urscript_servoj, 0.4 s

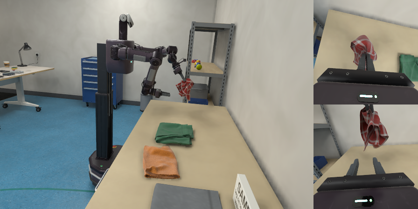R joints 88 -3 -146 106 -9 -100 155, 477 10 945, 98 13 -12, 14 -99 0, 43. L joints 88 21 -81 92 -76 -32 157, 601 0 1089, 58 -14 -80, -2 -99 16, 3. Torso joints 794. Base. Camera 584 -1842 1417, -11 95 -29, 99 13 6
servoj([1.5333, -0.0488, -2.5503, 1.8513, -0.1646, -1.7384, 2.7006]) # right
rq_move(155) # right
servoj([1.5416, 0.3689, -1.4207, 1.6120, -1.3311, -0.5529, 2.7346]) # left
rq_move(248) # left
set_torso([0.794])
set_base([0.000, 0.000, 0.0000])

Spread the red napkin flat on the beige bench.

servoj([1.5159, -0.0734, -2.5560, 1.7565, -0.1578, -1.7168, 2.7019]) # right
rq_move(249) # left
